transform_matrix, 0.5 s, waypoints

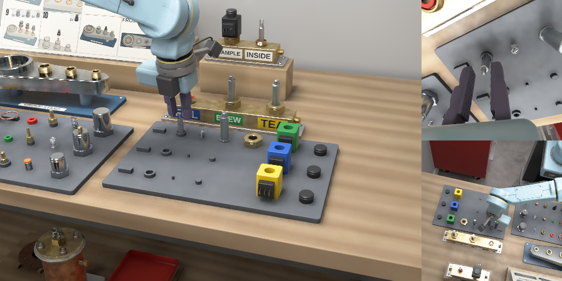R 586 -323 59, 17 -3 -99, -18 -98 0, 21. Camera -237 -680 496, 82 31 -49, 34 -94 -3
matrix: 0.968 -0.184 0.170 0.586 -0.181 -0.983 -0.030 -0.323 0.173 -0.001 -0.985 0.059; gripper: 0.021

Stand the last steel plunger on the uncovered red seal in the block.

matrix: 0.968 -0.184 0.170 0.588 -0.181 -0.983 -0.031 -0.320 0.173 -0.001 -0.985 0.043
